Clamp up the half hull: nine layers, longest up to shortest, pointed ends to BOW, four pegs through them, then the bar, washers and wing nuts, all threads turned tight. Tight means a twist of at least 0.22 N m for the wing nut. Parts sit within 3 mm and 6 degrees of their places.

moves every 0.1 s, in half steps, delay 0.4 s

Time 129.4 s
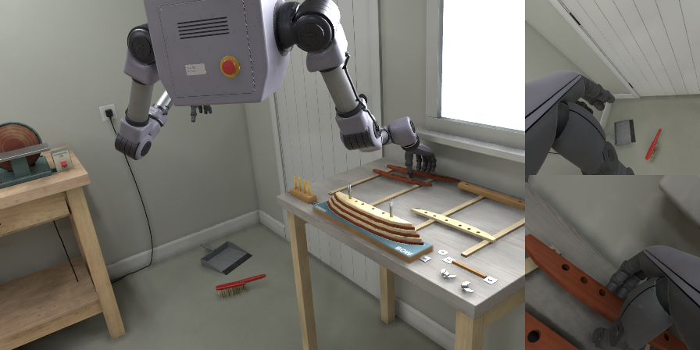C521 R622660628500600500575500566044t515517624i523576625m505576625r487576622l465578609e558591548 L430591666500600501465501406096t515512623i526395624m505394625r484394622l461400604e388587583

Rt499489502i500503501r500500499
Rt499487502i500503501r500500499
Rt500492501r500501500
Rt500504500i500496500m500497500r500497501l501497500
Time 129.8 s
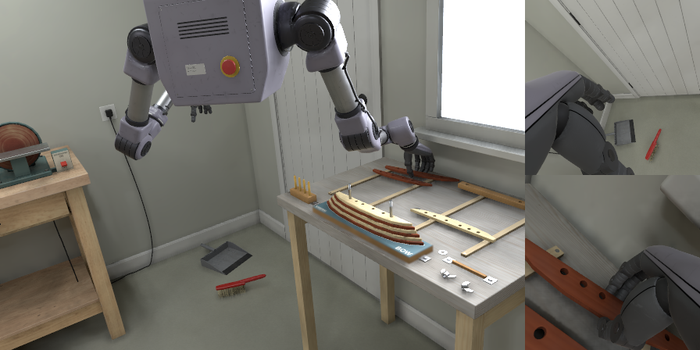C521 R621660628500600500575500566029t515528623i523572625m505573625r487575622l466575609e557591548 L430591666500600501465501406096t515512623i526395624m505394625r484394622l461400604e388587583

Ri499493500m500495500r500496501l501495500
Rm500495500r500495500l501495500
Rt500505500i499493500m500495500r500494500l501495500
Rt501500500m500495500r501494500l501495500
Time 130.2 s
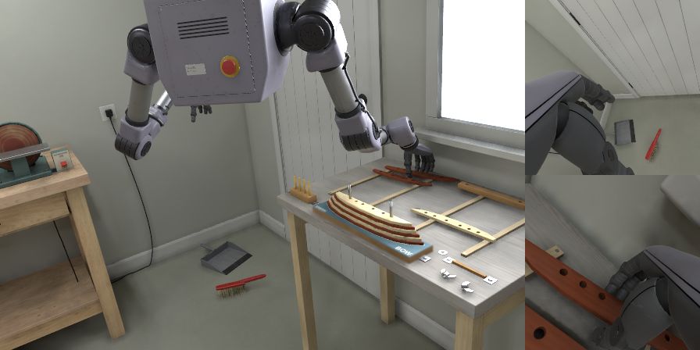C521 R621660628500600500575500566041t515518625i523574626m505574625r487575622l466574609e557591548 L430591666500600501465501406096t515512623i526395624m505394625r484394622l461400604e388587583

Ri500499500m500494500l501495500
Rt501517496i499491497m500497498r500498499l501494500
Rt503535488i499483494m500495497r500496499l501496500
Rt505548478i498476490m500490495r500494498
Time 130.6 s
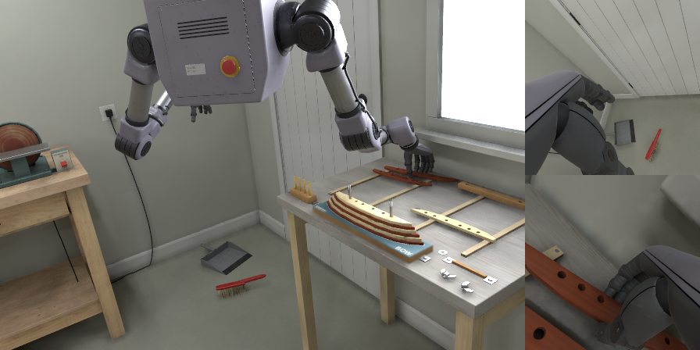C521 R621660628500600500575500566031t515522625i522567626m505568626r487568622l468568609e557591548 L430591666500600501465501406096t515512623i526395624m505394625r484394622l461400604e388587583

Rt505545479i498475490r500494498
R499492498i498474490m500487496l500499500
R493478495500502497500
R477466487504500492500m500487495
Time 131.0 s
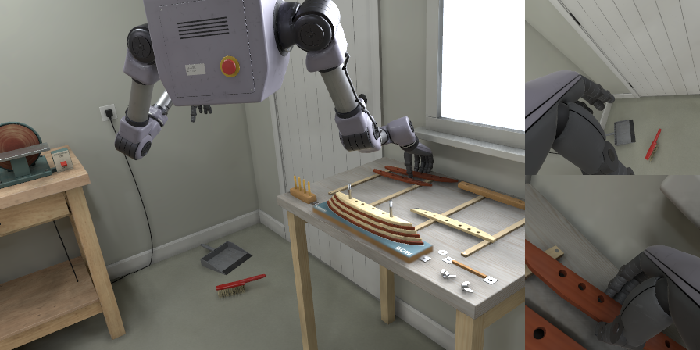C521 R621660628500600500575500566027t515525624i522567626m505568625r487568622l469562609e557591548 L430591666500600501465501406096t515512623i526395624m505394625r484394622l461400604e388587583

R450456473510500484500
R430452454511500481500
R426452439509500485500
R437454433503498495500
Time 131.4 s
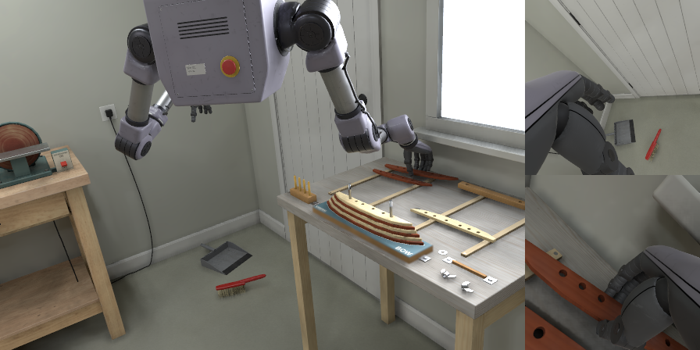C521 R620656627503600501575497566027t514525624i522567626m505568625r487568622l469562609e555593544 L430591666500600501465501406096t515512623i526395624m505394625r484394622l461400604e388587583

R440454425498498501500
R442456421495498507500
R444460420495496509500
R447458420495496509500
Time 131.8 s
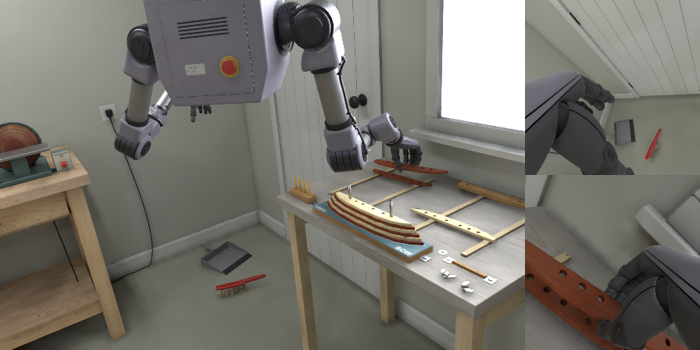C521 R606646616513599507574486565027t514525624i522567626m505567625r487568622l469561609e543600525 L430591666500600501465501406096t515512623i526395624m505394625r484394622l461400604e388587583

R445458418495498509500
R444458420495498509500
R444460420495496509500
R451464429495496509500
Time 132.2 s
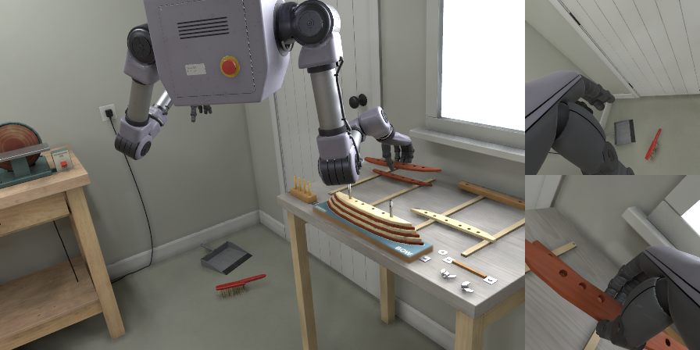C521 R595637599508600505573491567027t514525624i522567626m505567625r487568622l469561609e536600508 L430591666500600501465501406096t515512623i526395624m505394625r484394622l461400604e388587583

R461470441495498507500
R473480463497498505500
R488492484
R498498497498500501500
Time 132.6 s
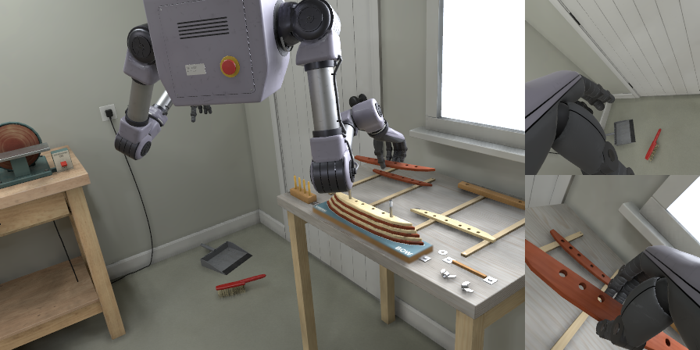C521 R583629583502600502573497569027t514525624i522567626m505567625r487568622l469561609e530597493 L430591666500600501465501406096t515512623i526395624m505394625r484394622l461400604e388587583

hold
hold
B497503497
B489510488
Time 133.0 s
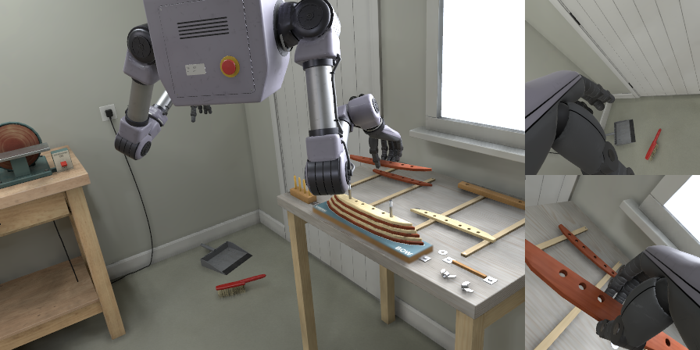C521 R580626578500600500572500569027t514525624i522567626m505567625r487568622l469561609e527596489 L430591666500600501465501406096t515512623i526395624m505394625r484394622l461400604e388587583

B478521474
B468531463
B462536456
B462536456
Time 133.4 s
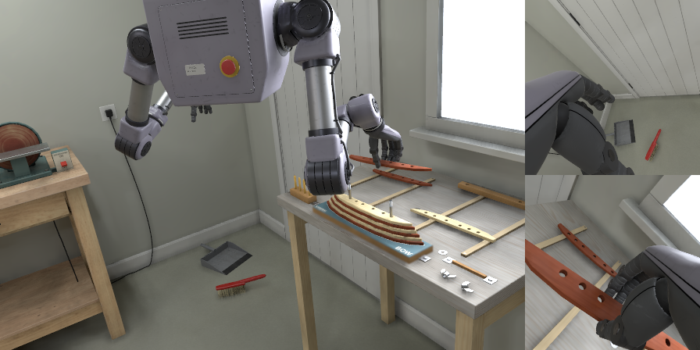C521 R579626576500600500573500568027t514525624i522567626m505567625r487568622l469561609e525596488 L430591666500600501464501407096t515512623i526395624m505394625r484394622l461400604e387587583

B467532462
B477523473
B489510487
hold
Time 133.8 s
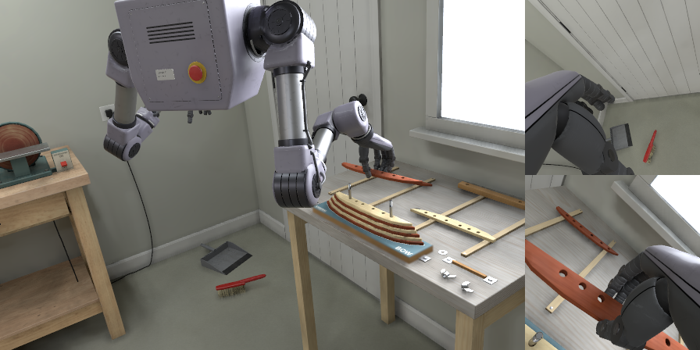C521 R565626554500600500581500559027t514525624i522567626m505567625r487568622l469561609e502596474 L428591661500600501453501412096t515512623i526395624m505394625r484394622l461400604e376588585

hold
hold
hold
hold
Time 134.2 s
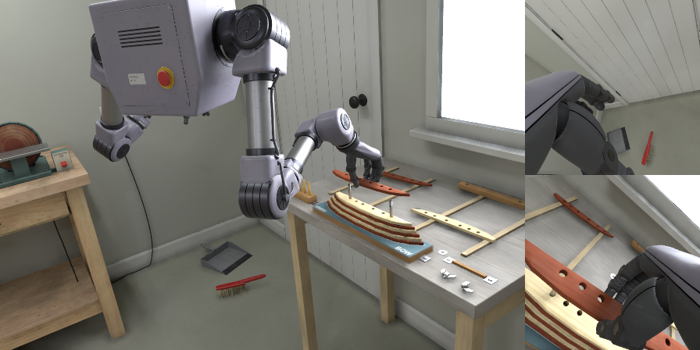C521 R559626546500600500584500555027t514525624i522567626m505567625r487568622l469561609e491596468 L427591659500600501449501414096t515512623i526395624m505394625r484394622l461400604e371587586

Rt507543480
hold
hold
R499508498500506503500
R499514498499512506500
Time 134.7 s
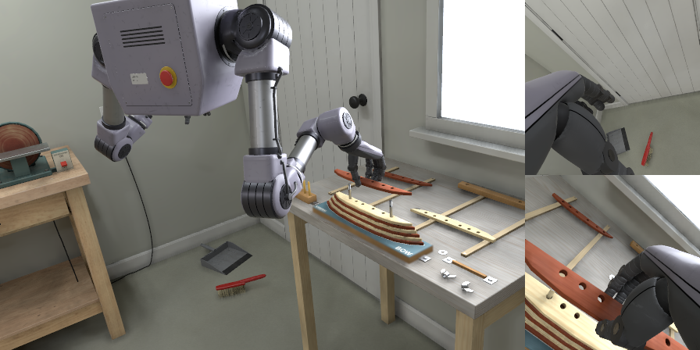C521 R559626546500600500583500555027t514525624i522567626m505567625r487568622l469561609e492596469 L427591659500600501449501414096t515512623i526395624m505394625r484394622l461400604e371587586

hold
R500504500
hold
hold
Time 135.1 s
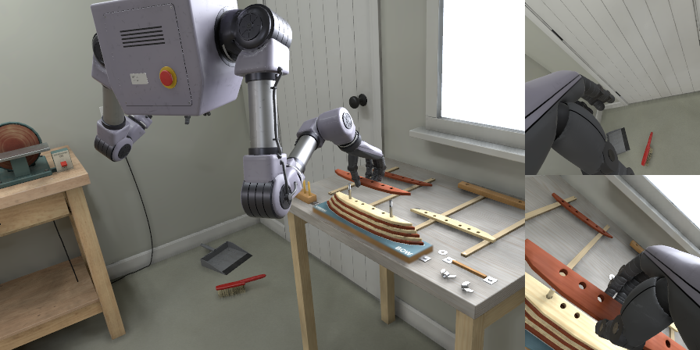C521 R559628546498600500586502552027t515525624i522567626m505567625r487567621l469561609e491596469 L427591659500600501449501414096t515512623i526395624m505394625r484394622l461400604e371587586

R500510500
R501520502501498502500
R501520502
R503516500
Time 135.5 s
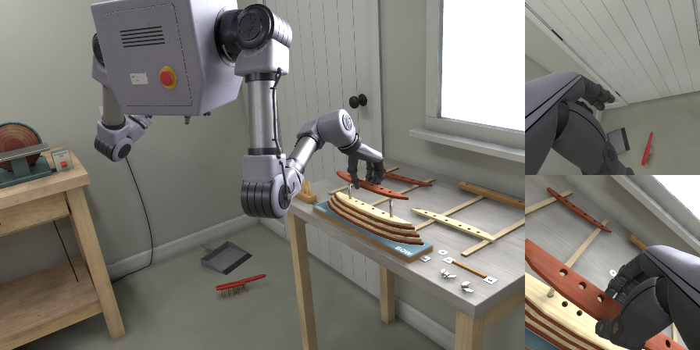C521 R559628546497600500586502551027t515525624i522567626m505567625r487567621l469561609e491596470 L427591659500600501449501414096t515512623i526395624m505394625r484394622l461400604e371587586

R500512500502498499500
R500510500
hold
hold
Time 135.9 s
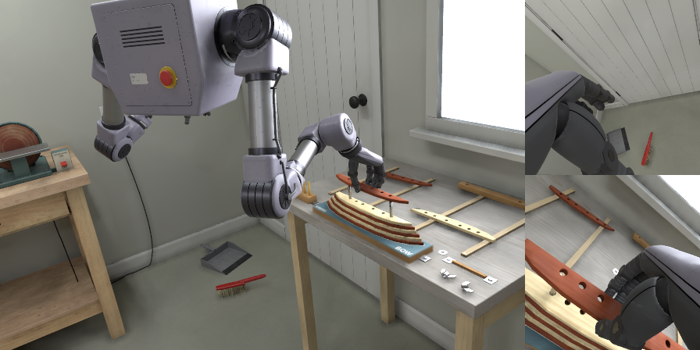C521 R559631546497600500586503551027t515525624i522567626m505567625r487567621l469561609e492596469 L427591659500600501449501414096t515512623i526395624m505394625r484394622l461400604e371587586

hold
R501506502497500505500
R504512502493500511500
R505514503493500511500t505543479
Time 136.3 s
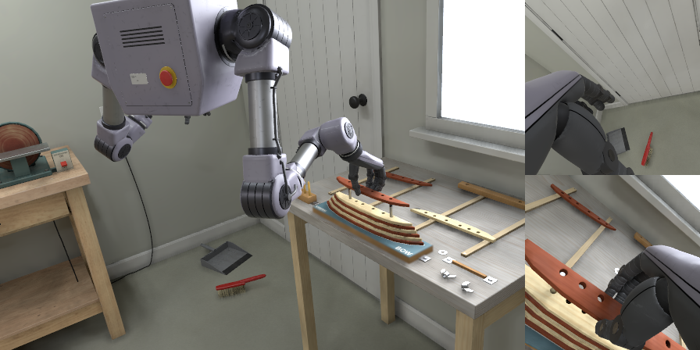C521 R559633546497600501585502552027t515525624i522567626m505567625r487567621l469561609e491596468 L427591659500600501449501414096t515512623i526395624m505394625r484394622l461400604e371587586

R504514502495500507500
R501516502500500503500
R501516502502500499500
R497522500504500492500
